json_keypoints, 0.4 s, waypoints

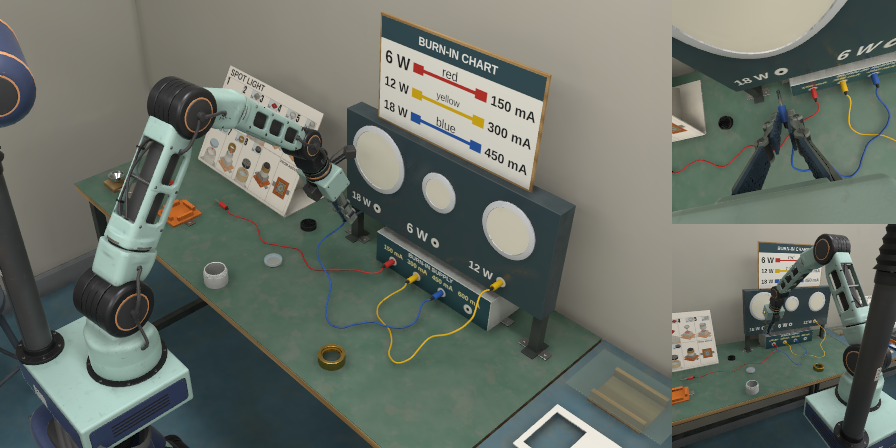R 656 66 169, 47 1 -88, 2 -100 0, 12. Base. Camera -380 -1050 1229, 54 61 -58, 74 -67 -1
{"arm": {"points": [598.9, 64.6, 274.9, 655.2, 82.3, 169.2, 655.9, 50.1, 169.1]}, "base": [0.0, 0.0, 0.000]}

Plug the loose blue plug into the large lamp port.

{"arm": {"points": [608.1, 62.5, 275.4, 664.9, 72.8, 169.8, 664.8, 52.8, 169.7]}}
